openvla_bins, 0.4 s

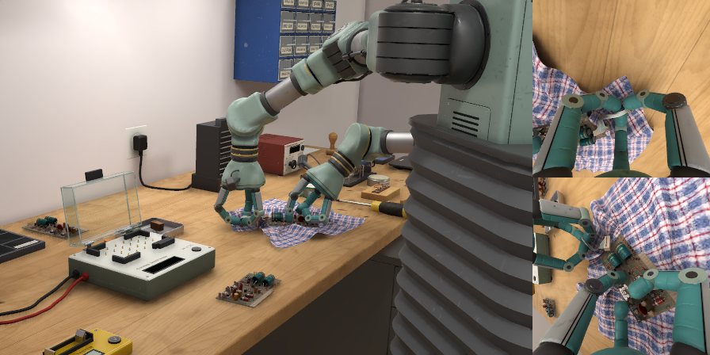R 56 91 1510, -69 72 -1, 67 64 37, 9, tips 0 0 146, 16 9 109, -16 10 108. L -54 106 1477, -4 97 24, -97 2 -25, 5, tips 0 12 130, 7 -5 130, -9 -6 130. Camera 1215, 4 -97 -23

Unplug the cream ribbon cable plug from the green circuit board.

128 129 128 128 128 128 27 128 128 129 128 128 128 128 128 128 123 124 127 128 128 128 1 128 127 129 127 129 128 129 129 128
